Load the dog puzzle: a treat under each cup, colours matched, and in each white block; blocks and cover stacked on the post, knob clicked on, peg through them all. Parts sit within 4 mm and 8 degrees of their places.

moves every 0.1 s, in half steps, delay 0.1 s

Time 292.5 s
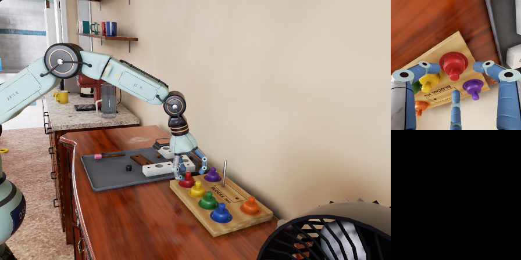C518 R499615484524597502554485583073t500457644i539523646m461523645e403528476

R498474596507528510500
R499490612510542517500
R498498613513550520500
R498502613510554520500
R498502606508550519500
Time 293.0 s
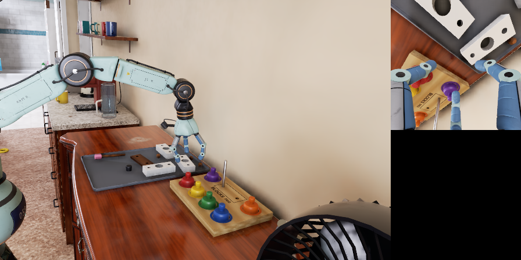C518 R498610512512599504581488558079t500452646i541524646m459524646e407535487

R496510592506538515500
R496518575504526511500
R499522544504514505500
R503524520502504501500
R502514504
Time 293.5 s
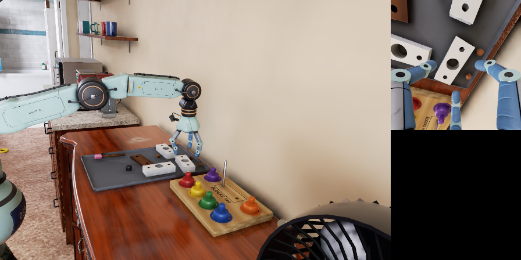C518 R497614531503600506594495534079t500452646i541524646m459524646e414556498

hold
R500500500
hold
R500502500
R502516501
R502532501
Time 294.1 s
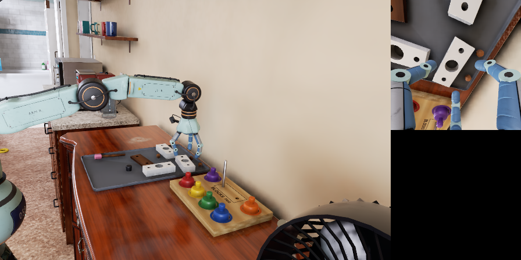C518 R498616531503600506594495534079t500452646i541524646m459524646e414557498

R502540501
R502538501
R500534500
R500524500
R500512500
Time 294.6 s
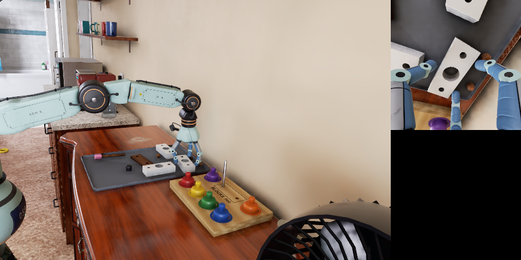C518 R498625532503600506594495535079t500452646i541524646m459524646e415559499

hold
R500500500
hold
Rt500506498i495497497m505497497
Rt500511492i490494490m510494490
Rt500512490i489494489m512493488
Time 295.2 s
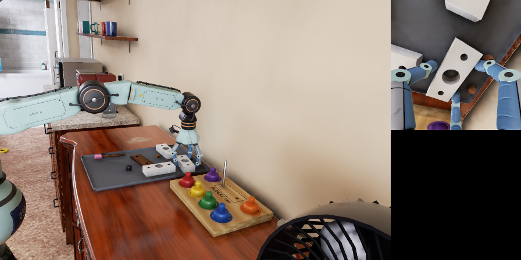C518 R498627532503600506594495535072t500456645i538522645m462522645e415559499

Rt500509492i495497494m505497494
Rt500506500i498498502m501499502
Rt500507502i496495502m504496503
Rt500509500i491492499m509492499
Rt500511498i490491497m510491497
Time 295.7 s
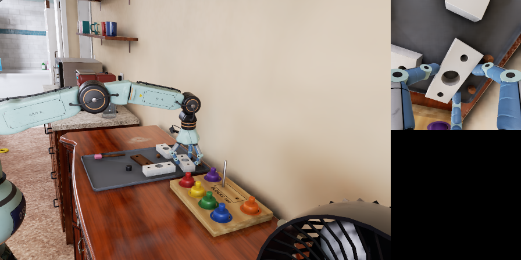C518 R498627532503600506594495535061t500460641i532520640m468520640e415559499

R500498500t500511497i492492497m508492497
R500488500i495493498m506493498
R497476500m504493498
R483460492
R466450482
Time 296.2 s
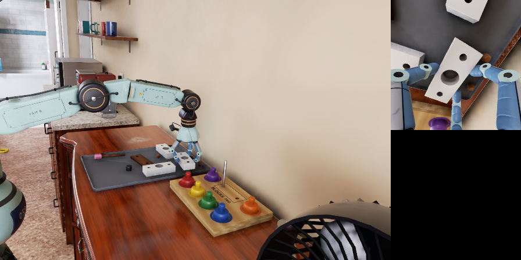C518 R497623532503600506594495535057t500459642i529518639m471518639e415558499

R440458470
R418474459i496492498m503492498
R402486451500500500500
R392496447
R388500443
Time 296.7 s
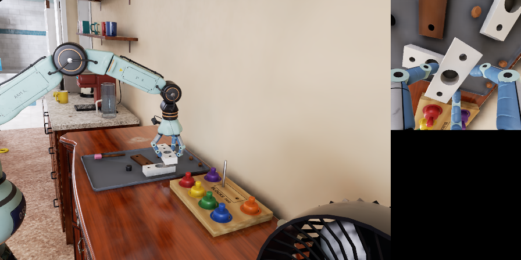C518 R477616522504600507594494535057t500459642i529518639m471518639e400528492

R386500442i497492498
R386500445
R388500446
R394506448i498492499m502492499
R404518451
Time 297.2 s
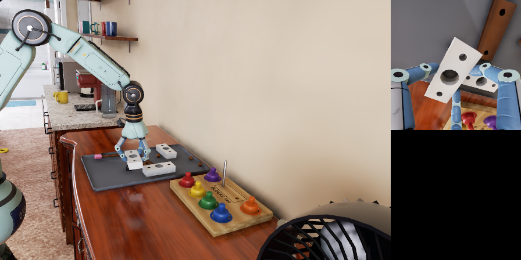C518 R447616506505600507594493534057t500459642i529518639m471518639e378506483

R429532464
R460542480
R482542491
R494532498
R498518499
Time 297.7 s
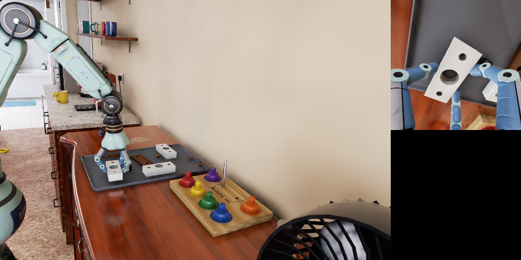C518 R433625499503600506594495535057t500458642i529517640m471517640e371502480

R500506500
hold
hold
Rt500512496i497495499m502495499
Rt500505498i499497499m501497499
Rt500499501i500500501m500500501
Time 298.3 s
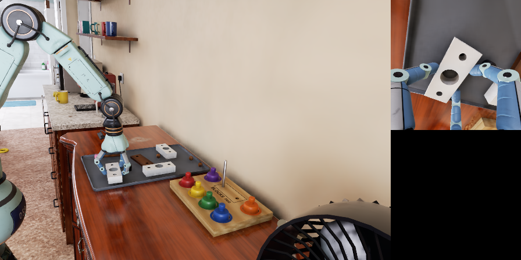C518 R433627499503600506594495535057t500458642i529518640m471518640e373503480

Rt500497503i502501503m498501503
Rt500496505i504502506m496502506
Rt500493504i510505506m490505506
Rt500495502i509505504m491505504
Rt500499500i507503501m493503501
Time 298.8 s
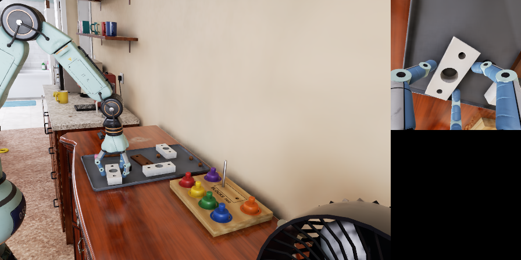C518 R433627499503600506594495535073t500451647i537522646m464521646e373503480

Rm496502500
Ri502501500
Ri501501500
hold
R500492500
R502480501
R508468513
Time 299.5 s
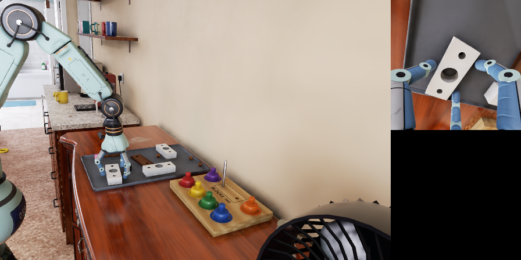C518 R433626499503600506594495535080t500451647i542524647m458524647e372503480

R519458532
R534460558499496502500
R549470584497494500500
R557480600497492500500
R560484607497490500500
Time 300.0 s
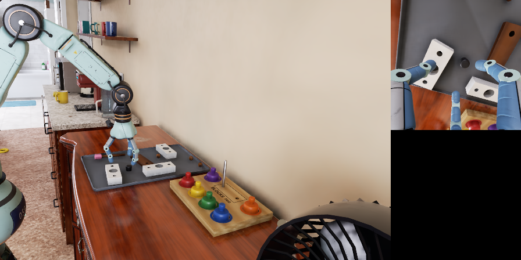C518 R440616511503600505593496537081t500451647i542524647m458524647e373504484

R560486607497490500500
R559486604496490502500
R559488602496490502500
R559488602497490500500
R553490592500492500500
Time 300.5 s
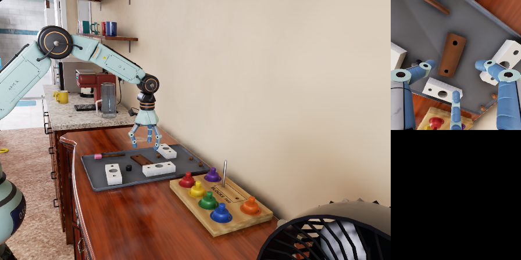C518 R456612540500600501589499545081t500451647i542524647m458524647e387518499

R546494579500494500500
R534502555
R519512534501498498500
R509510514
R504504505
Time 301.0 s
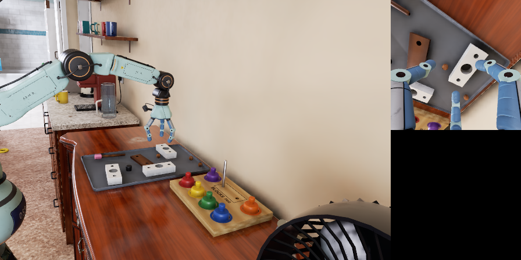C518 R467612559499600500587501550081t500451647i542524647m458524647e397535511

hold
hold
R500516500
R500532500
R501540498
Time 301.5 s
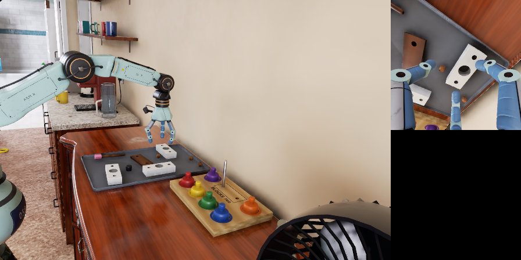C518 R467615559500600500587500550081t500451647i542524647m458524647e397536512

R501540498
R500534500
R500524500
R500512500
hold
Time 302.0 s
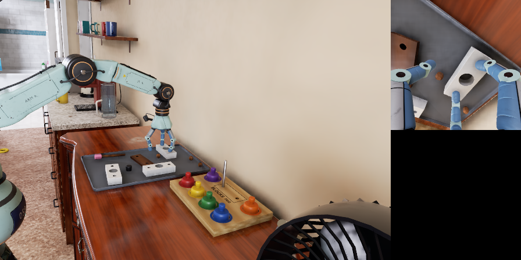C518 R468623559500600500587500550080t500451647i541524647m459524647e398539513

Ri501500500
hold
R502502501m499500500
R508502503
R515502506
R518502509i501501500
R517500508
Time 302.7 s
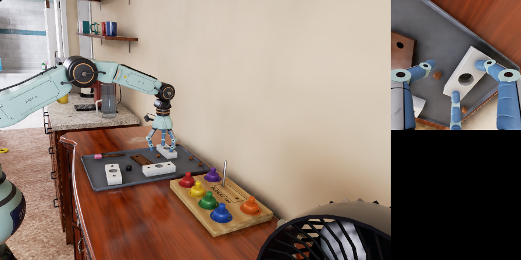C518 R469623560500600500587500550080t500451647i541523647m459523646e399541513

R512482504m498502500
R504464501i502501500
R500458500i501500500m500501500
R500466500i499500500
R500482500i499500500
